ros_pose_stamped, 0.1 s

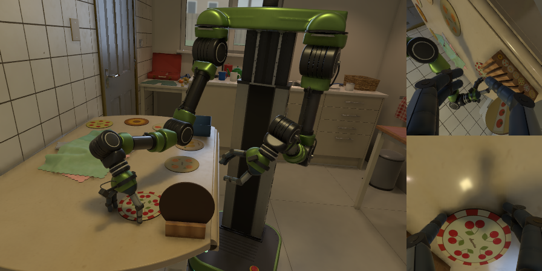R 614 -268 792, 1 0 -100, -9 -100 0, 100, tips 0 -59 146, 12 58 146, -12 58 146. L 409 -1 926, 0 -85 -52, 59 42 -69, 39, tips 0 28 145, 12 -28 147, -12 -27 147. Base. Camera 1146 203 1342, -86 -35 -36, -40 92 6
right_pose: {position: {x: 0.6140, y: -0.2678, z: 0.7916}, orientation: {x: 0.999, y: -0.047, z: 0.004, w: 0.001}}
right_gripper: {position: 0.1004}
right_thumb: {thumb_x: 0.0000, thumb_y: -0.0595, thumb_z: 0.1457}
right_index: {index_x: 0.0115, index_y: 0.0581, index_z: 0.1464}
right_middle: {middle_x: -0.0115, middle_y: 0.0579, middle_z: 0.1459}
left_pose: {position: {x: 0.4086, y: -0.0005, z: 0.9264}, orientation: {x: 0.269, y: 0.830, z: -0.465, w: 0.149}}
left_gripper: {position: 0.0390}
left_thumb: {thumb_x: 0.0000, thumb_y: 0.0285, thumb_z: 0.1452}
left_index: {index_x: 0.0115, index_y: -0.0278, index_z: 0.1468}
left_middle: {middle_x: -0.0115, middle_y: -0.0274, middle_z: 0.1466}
base: {forward: 0.0000, left: 0.0000, turn_left: 0.000}

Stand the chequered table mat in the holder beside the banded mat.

right_pose: {position: {x: 0.5851, y: -0.2811, z: 0.7899}, orientation: {x: 0.997, y: -0.073, z: 0.002, w: 0.002}}
right_gripper: {position: 0.0999}
right_thumb: {thumb_x: 0.0000, thumb_y: -0.0593, thumb_z: 0.1458}
right_index: {index_x: 0.0115, index_y: 0.0581, index_z: 0.1465}
right_middle: {middle_x: -0.0115, middle_y: 0.0578, middle_z: 0.1464}
left_pose: {position: {x: 0.3819, y: -0.0024, z: 0.9025}, orientation: {x: 0.197, y: 0.819, z: -0.519, w: 0.147}}
left_thumb: {thumb_x: 0.0000, thumb_y: 0.0287, thumb_z: 0.1452}
left_index: {index_x: 0.0115, index_y: -0.0272, index_z: 0.1469}
left_middle: {middle_x: -0.0115, middle_y: -0.0277, middle_z: 0.1467}
base: {forward: -0.0001, left: 0.0000, turn_left: 0.000}
